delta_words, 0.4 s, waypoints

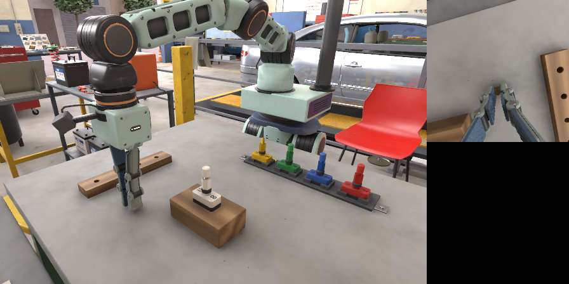R -158 295 424, 0 100 1, -73 -1 68, 11. Base. Camera 1201, 0 39 92, 100 1 0

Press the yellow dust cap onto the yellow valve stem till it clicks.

R right 5 up 20 tipaway 0 close 11 B500500500
